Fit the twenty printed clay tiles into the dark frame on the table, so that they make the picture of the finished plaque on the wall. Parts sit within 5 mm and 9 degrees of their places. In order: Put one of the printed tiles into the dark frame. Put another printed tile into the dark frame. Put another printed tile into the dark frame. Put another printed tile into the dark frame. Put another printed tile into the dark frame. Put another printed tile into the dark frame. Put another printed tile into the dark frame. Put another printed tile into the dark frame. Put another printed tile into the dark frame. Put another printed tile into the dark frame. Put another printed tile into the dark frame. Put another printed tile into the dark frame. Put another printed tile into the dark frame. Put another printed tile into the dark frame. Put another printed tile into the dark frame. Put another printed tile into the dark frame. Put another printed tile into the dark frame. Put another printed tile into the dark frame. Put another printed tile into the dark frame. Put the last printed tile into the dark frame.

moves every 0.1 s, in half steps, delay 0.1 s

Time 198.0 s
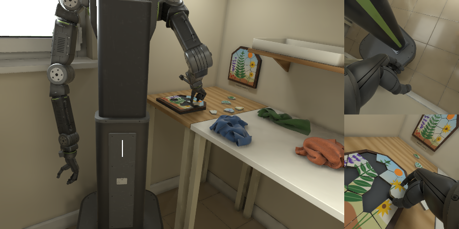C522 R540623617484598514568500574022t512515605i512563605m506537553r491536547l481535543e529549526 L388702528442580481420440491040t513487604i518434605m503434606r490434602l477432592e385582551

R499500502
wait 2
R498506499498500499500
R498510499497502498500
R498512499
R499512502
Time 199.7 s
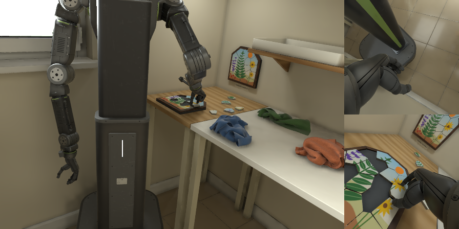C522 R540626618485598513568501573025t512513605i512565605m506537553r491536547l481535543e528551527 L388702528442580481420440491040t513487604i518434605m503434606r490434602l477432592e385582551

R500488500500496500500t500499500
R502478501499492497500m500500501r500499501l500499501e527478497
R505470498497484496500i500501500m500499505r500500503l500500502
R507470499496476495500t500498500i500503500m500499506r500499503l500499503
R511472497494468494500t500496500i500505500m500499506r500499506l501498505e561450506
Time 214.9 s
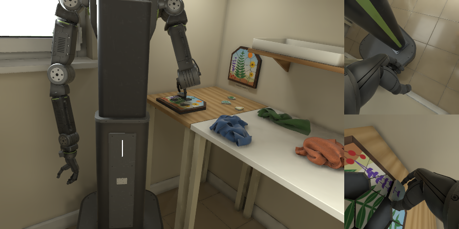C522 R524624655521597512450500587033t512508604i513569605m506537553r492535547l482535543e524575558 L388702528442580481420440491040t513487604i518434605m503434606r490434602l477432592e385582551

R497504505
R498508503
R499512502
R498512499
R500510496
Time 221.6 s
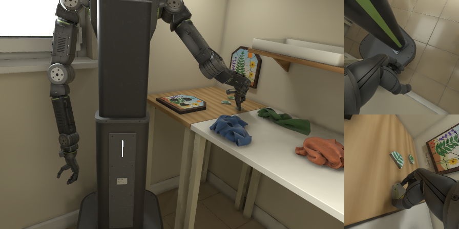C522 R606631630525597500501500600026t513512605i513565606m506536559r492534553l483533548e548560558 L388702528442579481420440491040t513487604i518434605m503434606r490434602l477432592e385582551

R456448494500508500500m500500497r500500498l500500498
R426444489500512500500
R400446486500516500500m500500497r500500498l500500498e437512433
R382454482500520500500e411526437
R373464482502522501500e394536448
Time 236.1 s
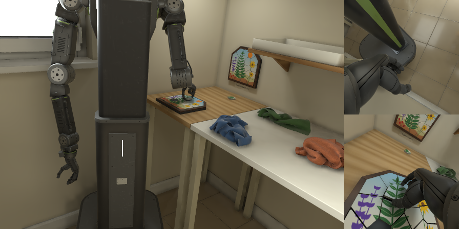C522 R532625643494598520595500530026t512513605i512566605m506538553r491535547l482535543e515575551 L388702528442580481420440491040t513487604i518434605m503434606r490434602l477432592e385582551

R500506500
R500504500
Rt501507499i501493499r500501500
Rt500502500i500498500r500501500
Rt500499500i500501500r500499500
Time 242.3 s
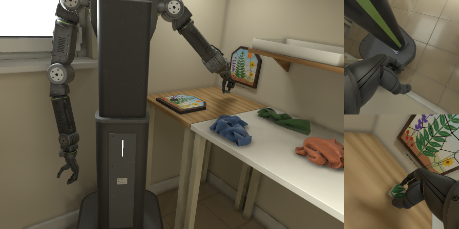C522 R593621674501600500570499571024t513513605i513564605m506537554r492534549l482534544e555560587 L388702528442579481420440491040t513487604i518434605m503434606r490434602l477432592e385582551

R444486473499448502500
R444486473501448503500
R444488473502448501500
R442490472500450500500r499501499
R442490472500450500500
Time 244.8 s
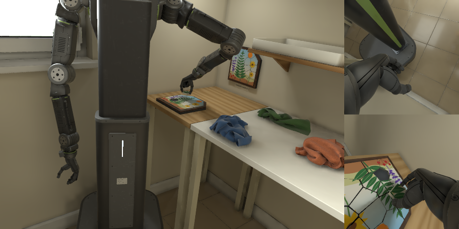C522 R529618643500600500416500554025t513513605i513564605m506538553r491535547l482535543e570535575 L388702528442579481420440491040t513487604i518434605m503434606r490434602l477432592e385582551

R424528464
R445528476
R468520487499498502500
R485510494
hold
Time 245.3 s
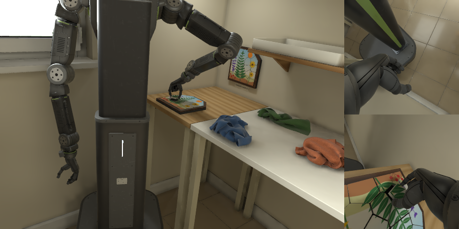C522 R513623636501600500409501541025t513513605i513564605m506538553r491535547l482535543e568540576 L388702528442580481420440491040t513487604i518434605m503434606r490434602l477432592e384582551

hold
hold
R499502497503502499500
R497504496505502498500
R497508496505502498500
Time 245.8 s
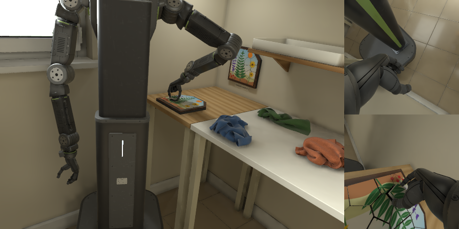C522 R512624635500600500409500541025t513513605i513564605m506538553r491535547l482535543e568540576 L388702528442579481420440491040t513487604i518434605m503434606r490434602l477432592e384582551

R497508496
R498508499
R500508500
hold
Rt501507499i500493499r500501500
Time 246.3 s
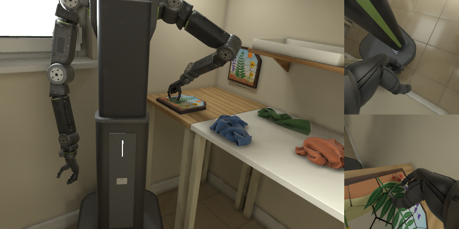C522 R512626635501600502409500542025t513513605i513564605m506538553r491535547l482535543e567542574 L388702528442580481420440491040t513487604i518434605m503434606r490434602l477432592e384582551

R497500501t500502500i500498500r500501500
Rt500499500i500501500r500499500
Rt500499500r500499500
Rt500498500i500502500
hold
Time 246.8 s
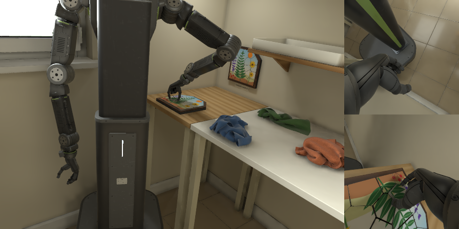C522 R512626635501600502409500542027t513512605i513565605m506538553r491535547l482535543e567542575 L388702528442579481420440491040t513487604i518434605m503434606r490434602l477432592e384582551

R500498500
R501488498
R504474497500504500500t500499500i500501500
R515454494500510500500m500499504r500498502l501498502
R529438489500520500500t500498500i500503500m500498506r500499505l500498504
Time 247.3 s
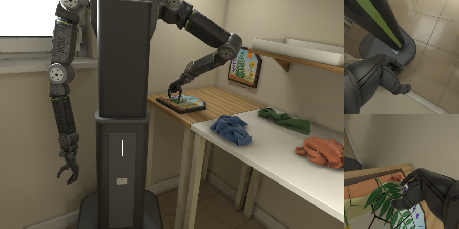C522 R512624635501600503410500543029t513510605i513567605m506538553r491535547l482535543e568541574 L388702528442579481420440491040t513487604i518434605m503434606r490434602l477432592e384582551

R548424483497528501500t500498500i500503500m500499506l500499503e508446431
R564420479497538501500t500498500m500500505r500500502l500500505e483470386
R581420474497542501500m500501504r500501503e456494352
R593424469498544499500i500501500e434512351
R601428467498544499500r500500503e421520362
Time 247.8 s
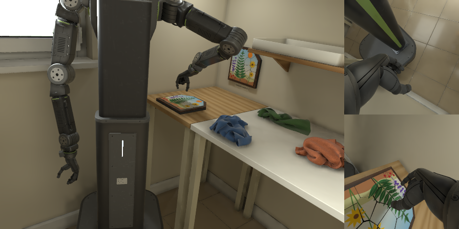C522 R522610632500600501420499560032t513508605i513570605m506536561r492534552l482533549e568532559 L388702528442579481420440491040t513487604i518434605m503434606r490434602l477432592e385582551

R605432464498542499500e415526384
R607436463498534499500e416536412
R607440463498526499500e424544439
R602448465498516499500e439548466
R591456468e463534484
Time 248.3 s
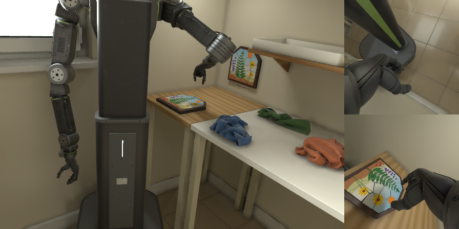C522 R544595625500600501439499579033t513508605i512571605m506537562r492534555l482533550e551538536 L388702528442580481420440491040t513487604i518434605m503434606r490434602l477432592e385582551

R574468475
R554478482
R533488491
hold
R503498499500500500500
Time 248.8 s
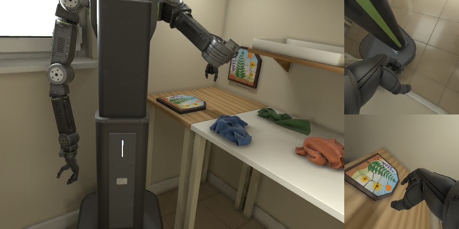C522 R559589619500600501442500581033t513508605i512571605m506537562r492534555l482533550e547542534 L388702528442579481420440491040t513487604i518434605m503434606r490434602l477432592e384582551

hold
hold
hold
hold
hold
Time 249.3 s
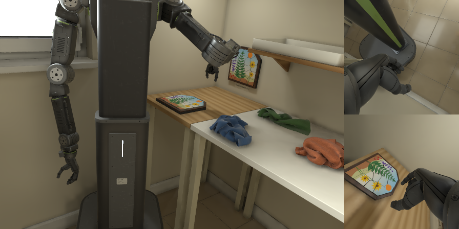C522 R559589619500600501442499581033t513508605i512571605m506537562r492534555l482533550e547542534 L388702528442579481420440491040t513487604i518434605m503434606r490434602l477432592e384582551

hold
hold
hold
hold
hold
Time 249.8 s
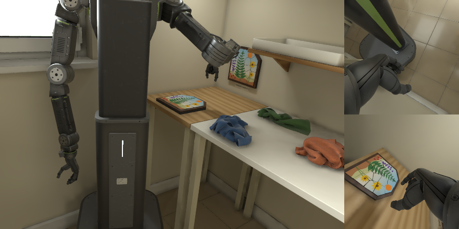C522 R559589619500600501442499581033t513508605i512571605m506537562r492534555l482533550e547542534 L388702528442579481420440491040t513487604i518434605m503434606r490434602l477432592e384582551

done
